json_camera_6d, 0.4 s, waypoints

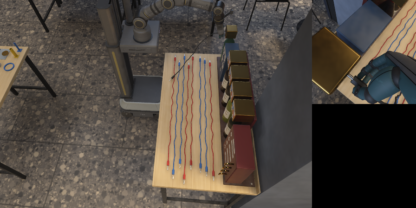R 450 -490 1649, 29 -5 96, 0 100 6, 15, tips 12 27 104, 17 54 105, 4 54 104. Base. Camera 1476, -5 -52 -85
{"arm": {"position": [0.450, -0.490, 1.649], "rotation": [0.957, 0.018, -0.288, -0.002, 0.998, 0.055], "gripper": 0.015, "thumb": [0.012, 0.027, 0.104], "index": [0.017, 0.054, 0.105], "middle": [0.004, 0.054, 0.104]}, "base": [0.000, 0.000, 0.000]}

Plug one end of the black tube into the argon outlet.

{"arm": {"position": [0.441, -0.490, 1.651], "rotation": [0.824, 0.046, -0.565, -0.018, 0.998, 0.054], "gripper": 0.019, "thumb": [0.013, 0.023, 0.105], "index": [0.017, 0.055, 0.105], "middle": [0.004, 0.056, 0.105]}, "base": [0.000, 0.000, 0.000]}
